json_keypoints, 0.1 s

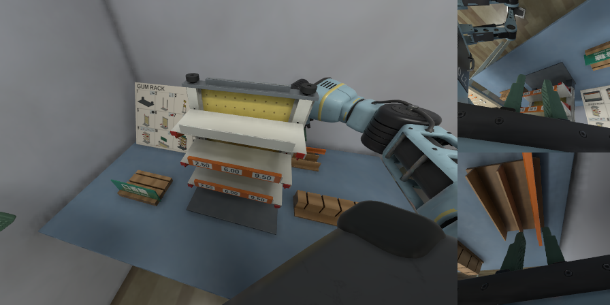R 555 -571 105, -26 -29 -92, 82 -56 -6, 28. L 387 188 334, -13 -44 -89, 99 -1 -14, 28. Base. Head -26 43. Camera 211 -36 522, 65 -32 -69, -44 -90 0
{"right": {"points": [586.9, -535.5, 214.9, 535.6, -557.3, 106.0, 575.0, -584.2, 103.3]}, "left": {"points": [402.7, 239.9, 441.3, 411.0, 187.4, 331.1, 363.9, 187.9, 337.6]}, "base": [0.0, 0.0, 0.000], "head": [-0.451, 0.759]}

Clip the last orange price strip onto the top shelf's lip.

{"right": {"points": [591.4, -538.6, 200.5, 539.5, -561.5, 92.1, 577.0, -591.2, 90.9]}, "base": [0.0, 0.1, 0.000], "head": [-0.450, 0.759]}
